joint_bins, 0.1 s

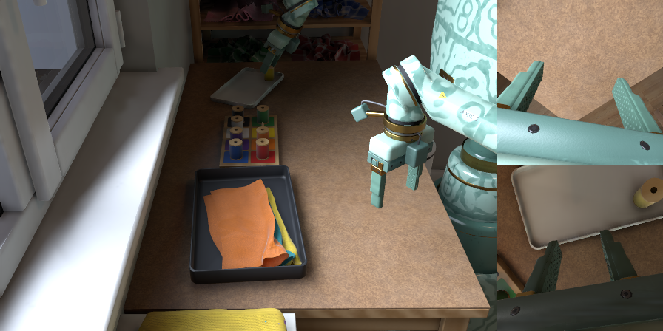R joints 91 68 -128 107 -156 63 -92, 434 -444 99, 34 -28 -90, -64 -77 -1, 45. L joints 29 46 -42 120 98 -129 31, 359 243 127, -1 0 -100, -92 -40 1, 80. Torso joints 394. Base. Camera 761 990 715, -15 -83 -54, -98 20 -3

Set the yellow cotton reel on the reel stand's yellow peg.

125 135 130 125 130 123 126 105 128 128 128 128 128 128 128 185 128 128 128 128
